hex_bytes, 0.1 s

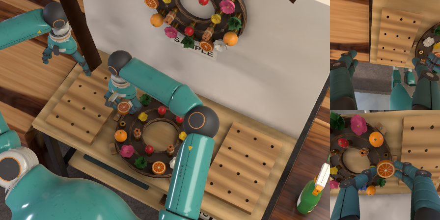R -104 1487 901, 0 100 0, -88 0 47, 36, tips 0 -26 145, 12 27 146, -12 27 146. L -281 1405 1003, 0 100 0, 92 0 -38, 125, tips 0 71 146, 12 -70 147, -12 -71 147. Base. Camera 2428, 1 86 51, 100 -2 0

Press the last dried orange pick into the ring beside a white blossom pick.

804805851800800800D4F8008008008008008008007F3800800800800800800800024800800800800800800800800800800800800
